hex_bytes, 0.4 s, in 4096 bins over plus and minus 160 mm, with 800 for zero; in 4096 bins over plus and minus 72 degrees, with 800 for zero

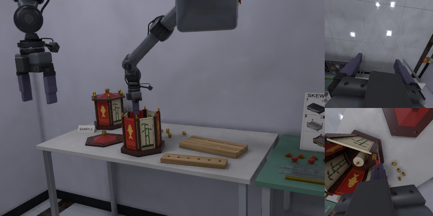R -168 444 1834, 1 100 0, -36 0 93, 3. L -348 166 920, 0 100 0, -84 0 54, 94. Base. Camera 628, -1 23 97, 100 5 0

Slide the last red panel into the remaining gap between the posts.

7FE80580880680480D8AD800800800800800800000800800800
